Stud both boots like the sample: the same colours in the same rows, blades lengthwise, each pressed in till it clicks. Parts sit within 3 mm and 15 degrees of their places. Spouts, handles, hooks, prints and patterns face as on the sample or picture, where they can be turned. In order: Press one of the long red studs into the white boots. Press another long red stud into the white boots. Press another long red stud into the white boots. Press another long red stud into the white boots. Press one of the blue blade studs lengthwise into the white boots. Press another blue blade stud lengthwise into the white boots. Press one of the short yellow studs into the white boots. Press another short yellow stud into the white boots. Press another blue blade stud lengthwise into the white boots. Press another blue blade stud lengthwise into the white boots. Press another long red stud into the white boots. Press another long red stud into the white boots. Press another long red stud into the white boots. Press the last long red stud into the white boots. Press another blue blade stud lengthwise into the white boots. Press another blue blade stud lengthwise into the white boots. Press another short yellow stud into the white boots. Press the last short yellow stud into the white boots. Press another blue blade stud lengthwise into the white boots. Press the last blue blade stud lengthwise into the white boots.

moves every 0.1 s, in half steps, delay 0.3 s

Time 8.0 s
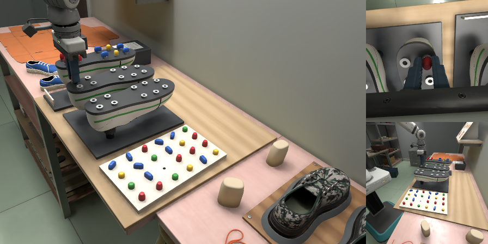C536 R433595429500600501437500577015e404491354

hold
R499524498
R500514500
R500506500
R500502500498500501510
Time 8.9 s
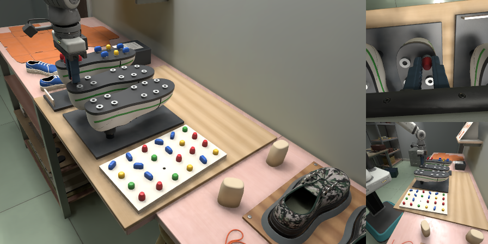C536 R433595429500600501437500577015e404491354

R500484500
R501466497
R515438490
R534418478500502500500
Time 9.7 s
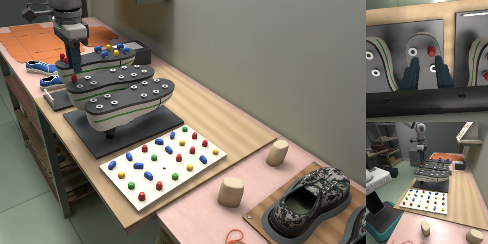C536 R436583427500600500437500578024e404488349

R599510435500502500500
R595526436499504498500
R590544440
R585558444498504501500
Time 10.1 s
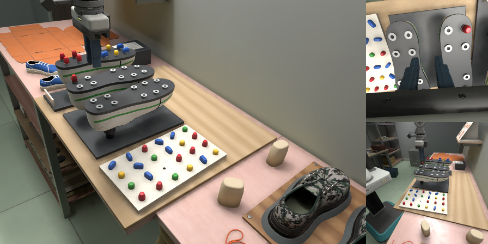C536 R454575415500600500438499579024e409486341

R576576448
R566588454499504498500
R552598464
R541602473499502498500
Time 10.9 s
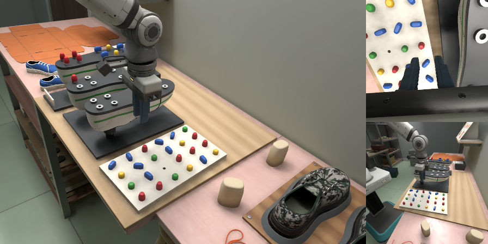C536 R487606395500600499442500582024e431497344

R500518500
hold
R500500500
hold
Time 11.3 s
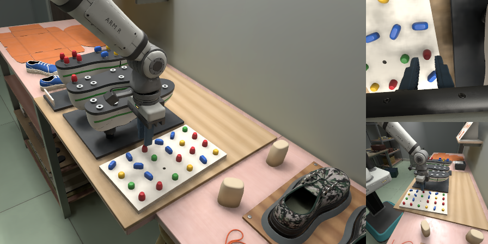C536 R488618393500600500443500582024e435500347

hold
hold
R500518500
R500536500
R500538500
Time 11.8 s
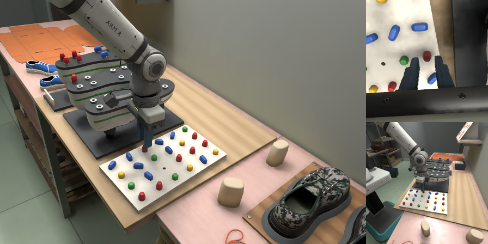C536 R488619393500600500443500582024e435501347

R500522500
hold
R500502500
R500500500500502500476
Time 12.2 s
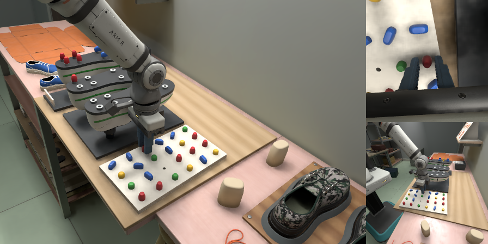C536 R488625394500600500443500582024e437503349

hold
hold
hold
R500500500
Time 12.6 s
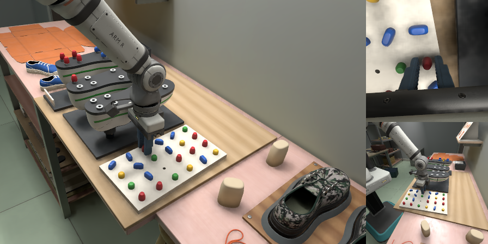C536 R488626394500600500444500583024e438504349

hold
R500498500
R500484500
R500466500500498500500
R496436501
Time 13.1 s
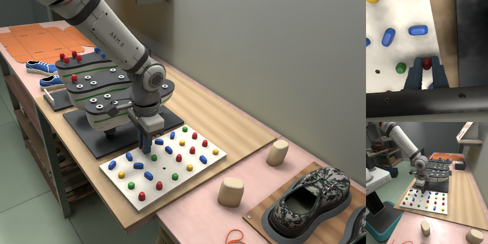C536 R488626394500600500444500583014e438504349

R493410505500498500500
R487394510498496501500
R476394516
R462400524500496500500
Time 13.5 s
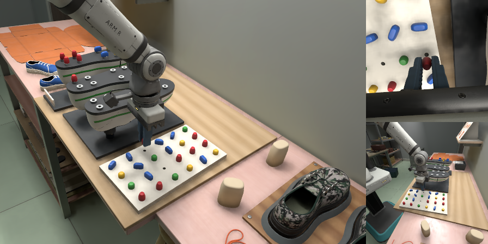C536 R488616394500600500443500582014e435500347

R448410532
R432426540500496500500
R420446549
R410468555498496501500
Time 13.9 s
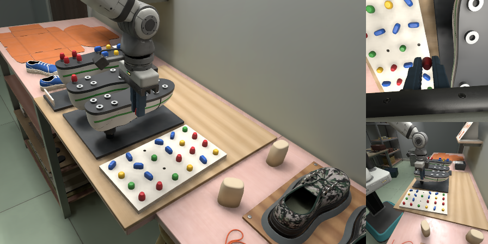C536 R481595397500600500441500580014e425492342

R406486555
R404500556500496500500
R406508555
R413512552501496502500
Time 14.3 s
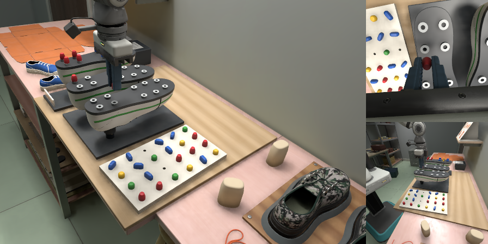C536 R464585407500600499439501579014e415487341

R423516546
R446512532
R465508520
R484502509
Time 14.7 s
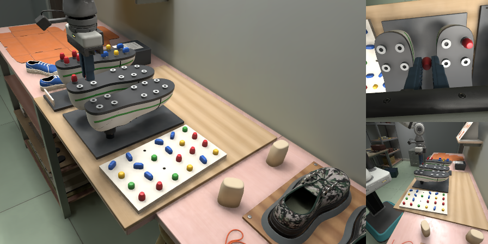C536 R445587418500600499437501578014e408487345

hold
hold
hold
R500514500
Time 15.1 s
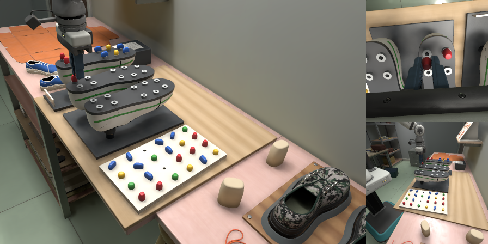C536 R439588422500600500437500577014e405488347

R500526500
R500528500
R500520500
R499516498
R500514500
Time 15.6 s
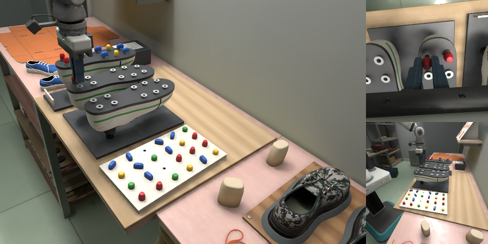C536 R439591422500600499437500577014e405488348

R500510500
hold
hold
R500514500
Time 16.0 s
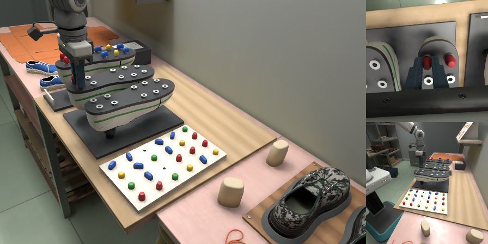C536 R439595422500600500437500577014e406489350

R500524500
R500534500
R500542500
R500542500
R500542500498498501500
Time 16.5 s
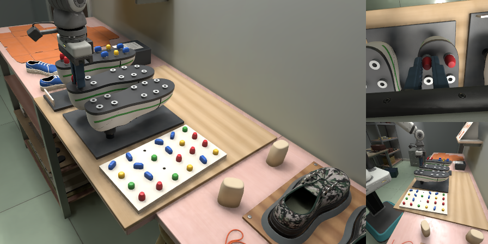C536 R439595422500600501437500577014e406489350

hold
hold
R500528500
R500514500
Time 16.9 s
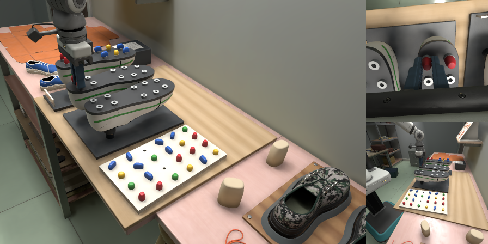C536 R439595422501600501436500577014e406489350

R500506500
R500500500498500501510
hold
hold
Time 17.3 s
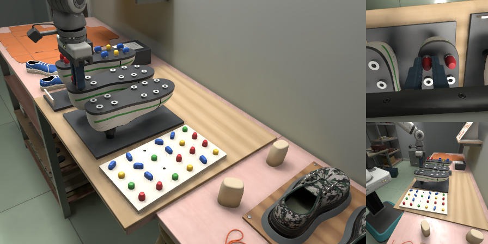C536 R439595422500600500436500577014e406489350

R500498500
hold
hold
hold
hold
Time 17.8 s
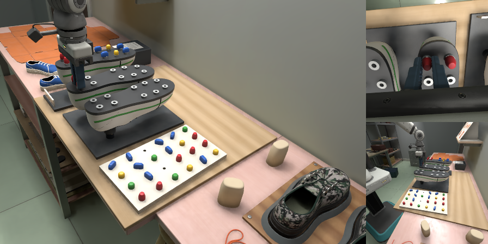C536 R439595422500600500436500577016e406489350

R500498500
R500486500
R500468500
R507438497
R520414490
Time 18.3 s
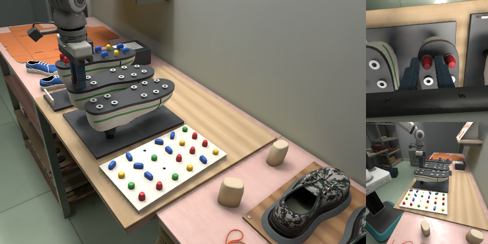C536 R439595422500600500436500577024e406489350

R545418478
R570440466
R588478456
R596508453
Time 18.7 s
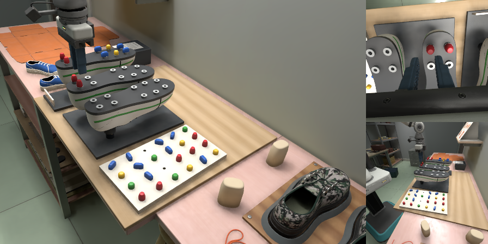C536 R442581421500600500436500577024e405487345

R595532451
R594546454
R589556454
R586558457
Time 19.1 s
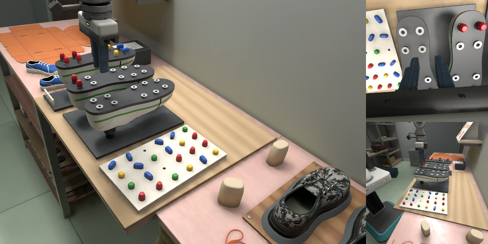C536 R460578412500600500436500577024e410486341

R584562458
R582566459
R581568459
R578568458
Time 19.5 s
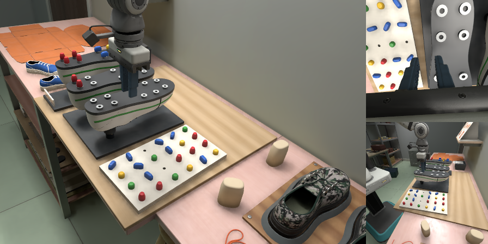C536 R478589403500600500436500577024e420490342

R578570458
R577572461
R570568466
R561558469
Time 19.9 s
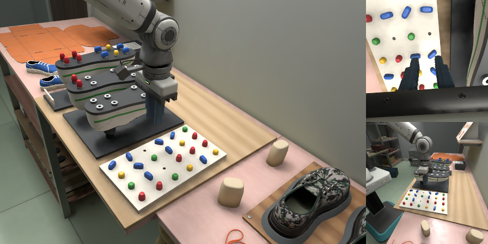C536 R495603394500600500436500577024e433497344

R542542477
R525526486
R511512496
R504502499
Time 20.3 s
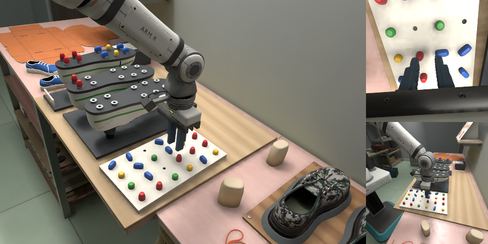C536 R510617387500600500436500577024e446508344

hold
hold
hold
hold
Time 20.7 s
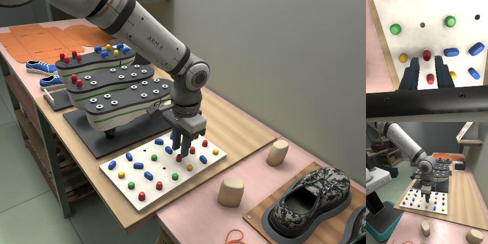C536 R512619386500600500436500577024e448509344

R500520500
R500538500
R499538498
R499522498
hold
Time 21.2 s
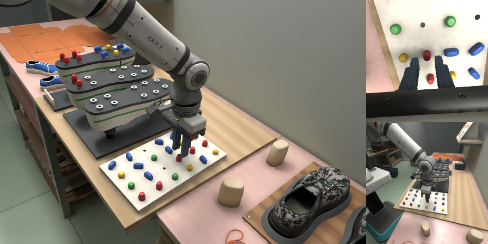C536 R512620386500600500436501577024e448510345

R500502500
R501500502500500500476
hold
hold
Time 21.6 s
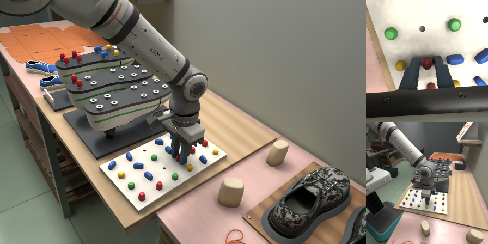C536 R512625386500600500436501577024e450512346

hold
hold
hold
R500498500
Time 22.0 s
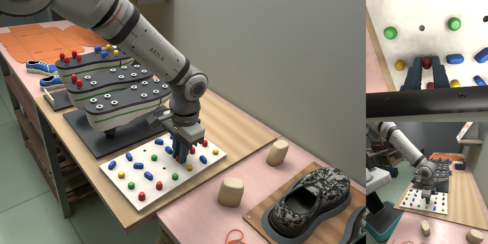C536 R512625386500600500436501577015e450512346

R500486500
R498468501
R488440507
R474420517
R458412530
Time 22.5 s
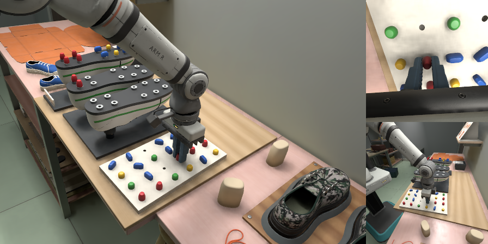C536 R512624387500600500436501577014e450512346

R446418539
R435428547
R429436550
R425444554
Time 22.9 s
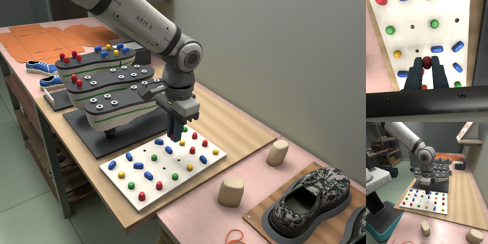C536 R506608391501600500436501577014e442504344

R423450555
R419458556
R418464559
R416470559
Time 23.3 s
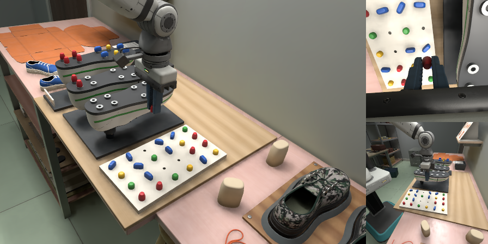C536 R491595401501600500436501577014e431497345

R415476562
R413482563
R413488563
R412494561
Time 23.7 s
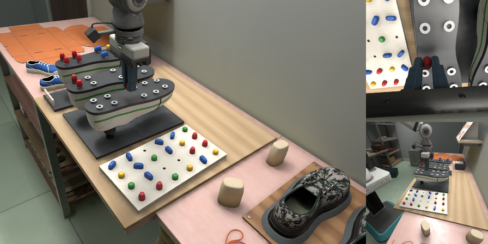C536 R473588413500600499436501577014e421493347

R412500561
R420506558
R431510549
R451512534
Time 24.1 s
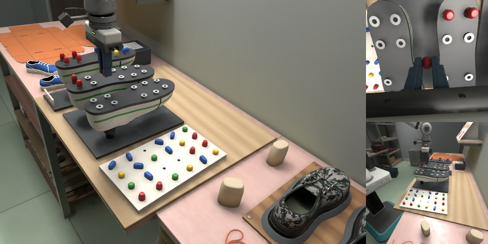C536 R455586426500600499436501577014e413492351

R470508521
R485504510
hold
hold
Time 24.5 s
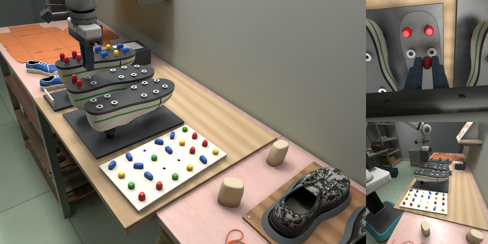C536 R442588435500600499436501577014e408494357

hold
R502512499
R503524501
R501528502
R500522500
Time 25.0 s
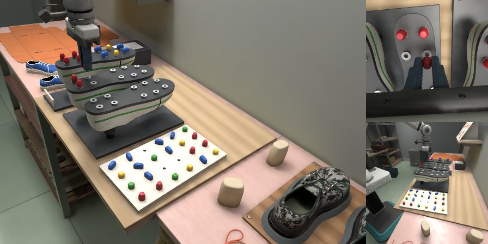C536 R441588436500600500436500577014e408494357

R499518498
R500514500
R500508500
R500504500
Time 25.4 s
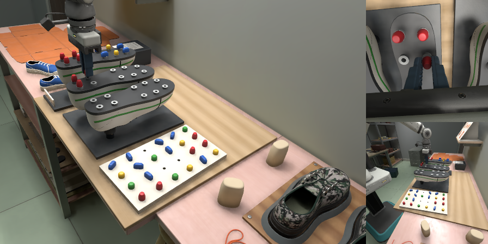C536 R441593436500600500436500577014e408496359

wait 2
R500510500
R500518500
R500526500
R500532500
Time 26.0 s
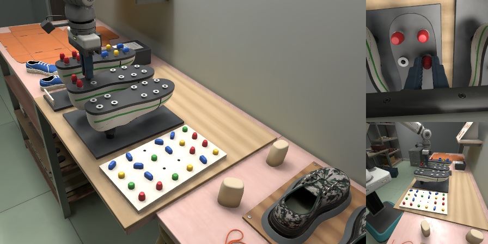C536 R441594436500600500436500577014e409496359

R500540500
R500546500
R500546500
hold
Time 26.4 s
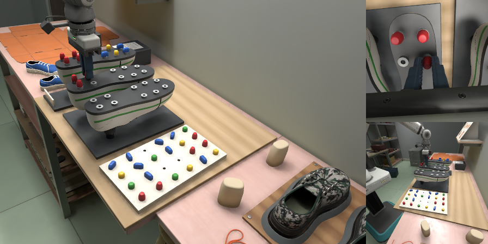C536 R441595436500600501436500577014e409496360

hold
R500530500
R500516500
R500506500
R500500500498500501510
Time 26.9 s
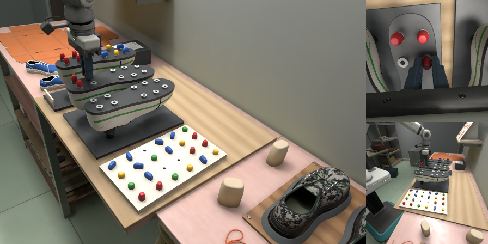C536 R441595436501600501436500577014e409496360

R500498500
hold
hold
R500498500
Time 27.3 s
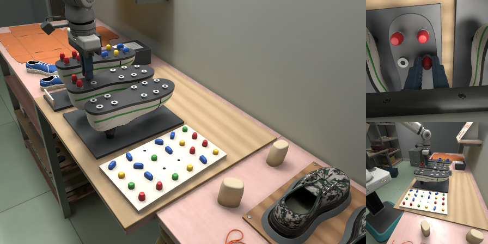C536 R441595436500600500436500577016e409496359

R500486500
R502468499
R517442495
R539424489
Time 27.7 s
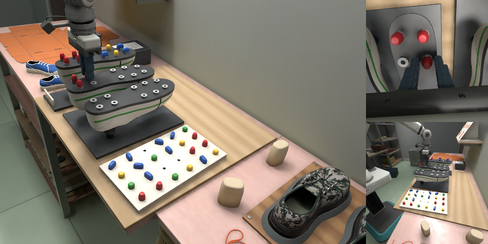C536 R441595436500600500436500577024e409496360

R567428480
R587444474
R600464469
R603478467
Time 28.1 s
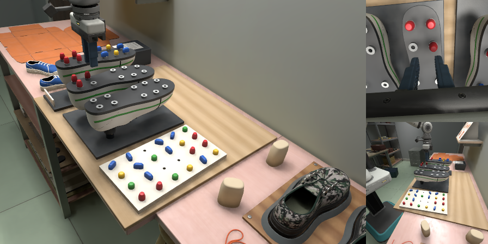C536 R448580434500600500436500577024e410493355

R607492466
R608502468
R608512468
R605520467
